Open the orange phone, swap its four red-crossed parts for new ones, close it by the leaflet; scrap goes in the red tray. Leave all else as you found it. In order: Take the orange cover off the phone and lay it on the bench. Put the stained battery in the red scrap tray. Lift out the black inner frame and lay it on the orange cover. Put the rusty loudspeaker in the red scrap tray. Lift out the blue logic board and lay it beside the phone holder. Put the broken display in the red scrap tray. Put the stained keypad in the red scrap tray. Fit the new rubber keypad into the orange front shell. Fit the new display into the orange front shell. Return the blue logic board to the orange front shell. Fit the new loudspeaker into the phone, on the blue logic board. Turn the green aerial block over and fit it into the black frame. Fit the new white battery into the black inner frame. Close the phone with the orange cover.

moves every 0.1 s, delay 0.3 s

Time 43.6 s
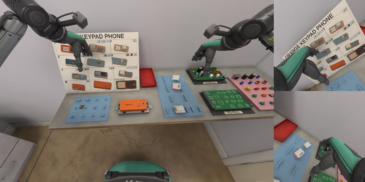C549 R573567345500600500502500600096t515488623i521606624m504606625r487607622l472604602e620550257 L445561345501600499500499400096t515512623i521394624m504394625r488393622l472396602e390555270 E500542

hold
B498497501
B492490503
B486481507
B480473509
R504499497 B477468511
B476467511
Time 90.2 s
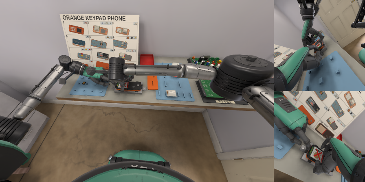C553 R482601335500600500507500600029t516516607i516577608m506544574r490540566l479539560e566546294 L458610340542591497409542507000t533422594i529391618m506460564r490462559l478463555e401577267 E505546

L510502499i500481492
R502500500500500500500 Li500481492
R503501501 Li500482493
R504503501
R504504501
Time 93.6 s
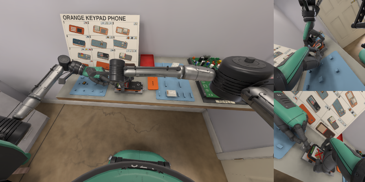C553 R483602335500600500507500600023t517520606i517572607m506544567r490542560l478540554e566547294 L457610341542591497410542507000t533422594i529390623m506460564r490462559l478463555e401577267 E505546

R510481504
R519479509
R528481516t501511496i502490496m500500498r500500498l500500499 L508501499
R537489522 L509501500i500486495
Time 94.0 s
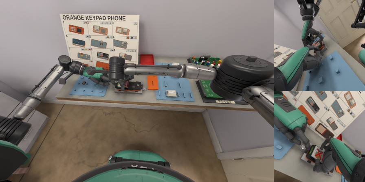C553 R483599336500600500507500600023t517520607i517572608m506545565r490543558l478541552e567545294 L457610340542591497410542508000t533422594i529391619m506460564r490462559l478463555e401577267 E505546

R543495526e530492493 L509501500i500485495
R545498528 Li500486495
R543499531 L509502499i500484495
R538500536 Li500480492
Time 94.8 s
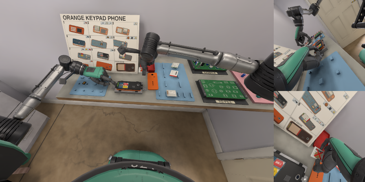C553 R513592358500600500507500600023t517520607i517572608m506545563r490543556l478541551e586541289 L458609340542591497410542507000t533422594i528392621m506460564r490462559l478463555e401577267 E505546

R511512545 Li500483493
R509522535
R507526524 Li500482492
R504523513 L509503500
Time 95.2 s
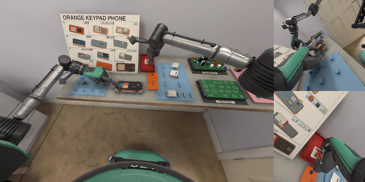C553 R521595380501600499507501600023t517520607i517572608m506545563r490543556l478541551e577541292 L458609340543590497410543507000t533422594i528393622m506460564r490462559l478463555e401577267 E505546

R502516506
R501509502 Li500481491
hold
hold
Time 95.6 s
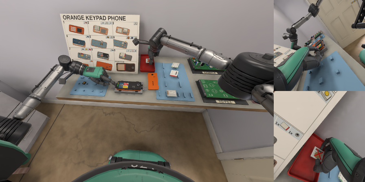C553 R522604387501600499507501600023t517520607i517572608m506545563r490543556l478541551e570546293 L458609340543590497410543507000t533422594i529392622m506460564r490462559l478463555e401577267 E505546

Li500481491
Li500481490
L509502499
R503501500 Li500480490
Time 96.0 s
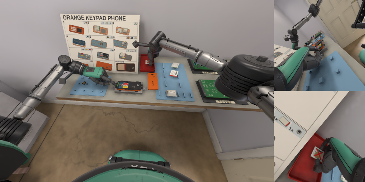C553 R522605387501600500507500600023t517520607i517572608m506545563r490543556l478541551e570546293 L458609340543590497410543507000t533422594i529392622m506460564r490462559l478463555e401577267 E505546

hold
R503500500 Li500481491
Li500481490
hold
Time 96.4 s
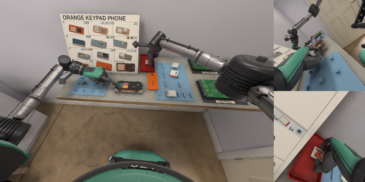C553 R522605387501600500507500600023t517520607i517572608m506545563r490543556l478541551e570546293 L457609340542591497410542507000t533422594i529391622m506460564r490462559l478463555e401577266 E505546

L510502500
R502502500500500501500 L509502500
R501504500 Li500479489
R501505501500500501500
R501505501 Li500481489
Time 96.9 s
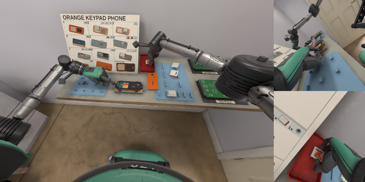C553 R522606387500600500507500600023t517520607i517572608m506545563r490543556l478541551e570546293 L457610340542591497410543507000t533422594i529390622m506460564r490462559l478463555e401577267 E505546

R501505500 Li500484491
R502504499 L510501499i499486492
R503505500 Li500482489
R503505500 Li500486491
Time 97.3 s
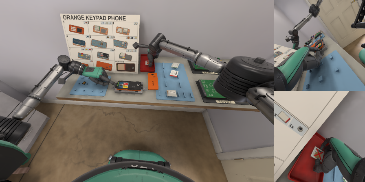C553 R522608388500600500507500600023t517520607i517572608m506545563r490543556l478541551e569547293 L457610340542590497410543507000t533422594i529389622m506460564r490462559l478463555e401577267 E505546

R502500500 Li500481488
Li501481487
Li501481487
Li500483488
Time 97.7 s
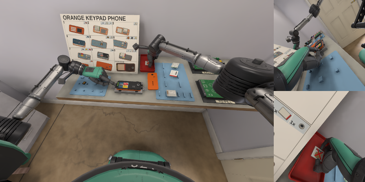C553 R522608388500600500507500600023t517520607i517572608m506545563r490543556l478541551e569548293 L457610341542591497410542507000t533422594i529389622m506460564r490462559l478463555e401577267 E505546

Li500485489
Li500486490
Li500484490
Li501480489
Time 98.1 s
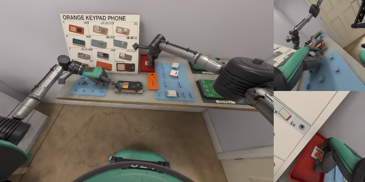C553 R522608388500600500507500600023t517520607i517572608m506545563r490543556l478541551e569548293 L457610340542591497410542507000t533422594i529389620m506460564r490462559l478463555e401577267 E505546

R502501500 L508500500i500485493
R502502499 L509500500
R502503499 Li500486495
R502504499 L509500499
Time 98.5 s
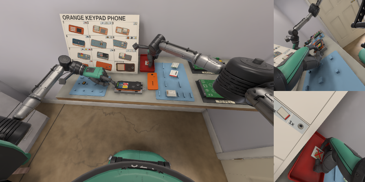C553 R522608388500600500507500600023t517520607i517572608m506545563r490543556l478541551e569548293 L457610340541591497409542507000t533422594i529390618m506460564r490462559l478463555e401577267 E505546

R502500500 L509501500i500485495
Li501480492
Li500484494
Li500482493
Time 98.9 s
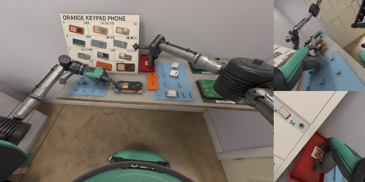C553 R522608388500600500507500600023t517521607i517572607m506545563r490543556l478541551e569548293 L458610340542591497410542507000t533422594i529392620m506460564r490462559l478463555e401577267 E505546

Li500483493
Li500484493
L510503499i500484493
Rt500506498i501493498
Rt500501500i500499500 L507503499
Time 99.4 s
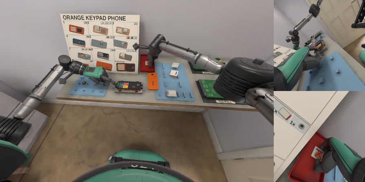C553 R522608388500600500507500600023t517521607i517572608m506545563r490543556l478541551e569548293 L458609340542591497410543507000t533422594i529392622m506460564r490462559l478463555e401577267 E505546

R502499500t500499500i500501500 L506503500i500482492
R502497500t500498500i500502500 L505503500i500482491
R502492499t500497500i500503500 L504502500
R501484496t499497500i499503500m500499504r500500503l500500502 L504502500i500484491
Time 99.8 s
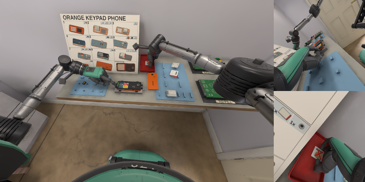C553 R522608387500600500507500600023t517520607i517573608m506545563r490543556l478541551e569548293 L457610340543590497410543507000t533422594i529391622m506460564r490462559l478463555e401577267 E505546

R501476492t499496501i499504500m500499506r500499504l500499503 L504501499i500488493
R499469486t499497501m500500506r500498507l501498506 L503500499i500487492
R497469477m500500506 L502500500i500489493
R494478464499500500500m500500506r500501503l500500503e525490494 L501499500
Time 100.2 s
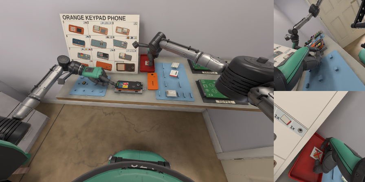C553 R521601386500600501507500600029t517517607i516576608m506544566r490542558l478541553e572545293 L456610340542591497410542507000t533422594i529385620m506460564r490462559l478463555e400577266 E505546

R492489454r500500502l500500502e525494493 L500499500i500492494
R490496450r500500502 L499498500500500501500i500493495
R487499450 L497495500i500495495
R484500452l501500501 L495487500i501496496
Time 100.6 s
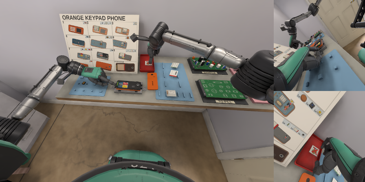C553 R519592374499600501507499600031t516515608i516578608m506544573r490541563l478540557e582541290 L455610340541591497409542507000t533422594i529382618m506460564r490462559l478463555e400577266 E505546

R479501453r500499501e502501499 L494480500i501499498
R475502455499500499500e495500502 L496474500i500510505
R474504459e490503504 L499472499i499513507
R476509465e488506504 L502476499
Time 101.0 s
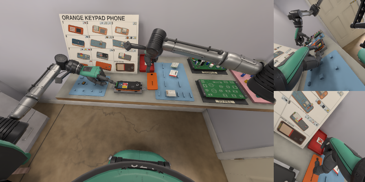C553 R512591353499600501507499600031t516515608i516578608m506544574r490541565l478539559e587542288 L453606341541591497409541507000t533422594i529377614m506460564r490462559l478463555e398575266 E505546

R481514473 L503485500
R489514484 L502492500
R495513493499500500500 L501498500
R499507498 L500500500
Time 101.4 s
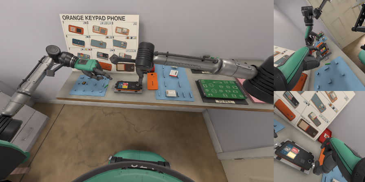C553 R502593337500600501507499600031t516515608i516578608m506544574r490540566l479539559e583545289 L453596341541591497409541507000t533422594i528389621m506460564r490462559l478463555e396572267 E505546

R500503499
hold
hold
hold
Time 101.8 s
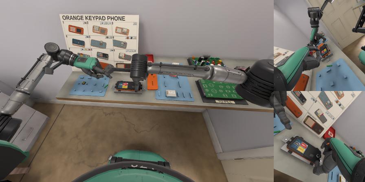C553 R500598334500600500507500600031t516515608i516578608m506544574r490540566l479539559e582547289 L453595341541591497409541507000t533422594i528390621m506460564r490462559l478463555e396572267 E505546

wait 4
R498499500
hold
hold
hold
